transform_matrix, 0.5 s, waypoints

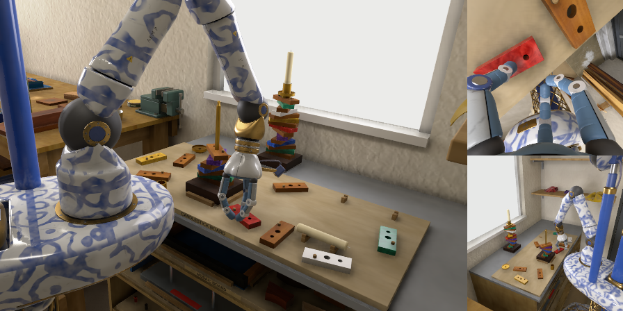R 359 -63 57, -23 -20 -95, -73 -61 30, 36, tips 0 -58 147, 9 5 147, -8 5 146. Base. Camera -49 -721 499, 48 80 -36, 87 -49 5
matrix: 0.642 -0.732 -0.227 0.359 -0.766 -0.612 -0.196 -0.063 0.004 0.300 -0.954 0.057; gripper: 0.036; thumb: 0.000 -0.058 0.147; index: 0.009 0.005 0.147; middle: -0.008 0.005 0.146
base: 0.000 0.000 0.000

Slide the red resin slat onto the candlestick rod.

matrix: 0.594 -0.767 -0.241 0.358 -0.804 -0.566 -0.183 -0.061 0.004 0.303 -0.953 0.077; gripper: 0.033; thumb: 0.000 -0.054 0.145; index: 0.008 0.005 0.146
